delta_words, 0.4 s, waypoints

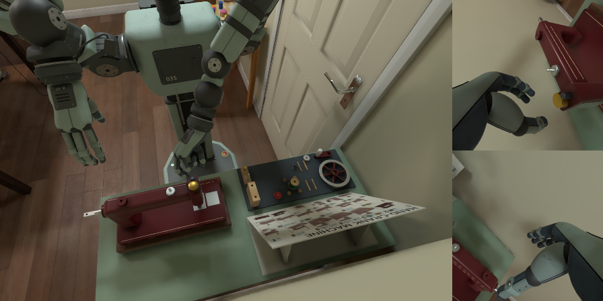R -248 371 262, 0 100 0, 24 0 -97, 81, tips 13 -10 103, 18 89 104, 3 90 105, -11 90 102. L -87 547 283, 23 86 -45, 82 8 57, 35, tips 13 -15 104, 20 -63 105, 5 -62 105, -8 -34 56. Base. Camera 849, 0 85 53, 100 0 0

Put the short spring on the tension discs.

R right 1 tipaway 0 L right 126 down 6 near 26 tipaway 2 ccw 12 tipleft 12 close 2t500498500i500502500m500499500r500500500 B500500500
